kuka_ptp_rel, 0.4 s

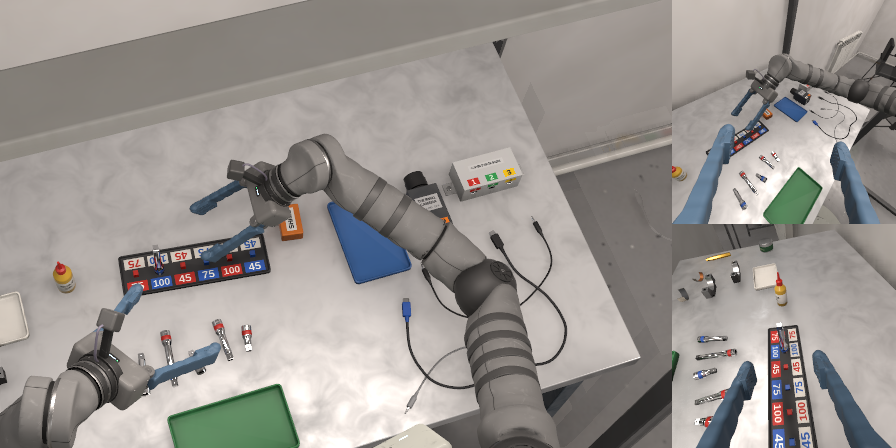R joints 65 22 -58 73 -109 81 -71, 648 23 976, 7 73 -68, 100 -8 2, 75. L joints 56 43 -5 140 -125 116 -17, 399 139 1243, 46 -70 -54, -83 -55 0, 124. Camera -168 212 2703, 39 -21 -89, -34 -94 7

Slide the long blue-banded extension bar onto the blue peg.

R: PTP_REL {A1 0.39, A2 0.61, A3 0.09, A4 0.57, A5 0.25, A6 0.49, A7 0.12}
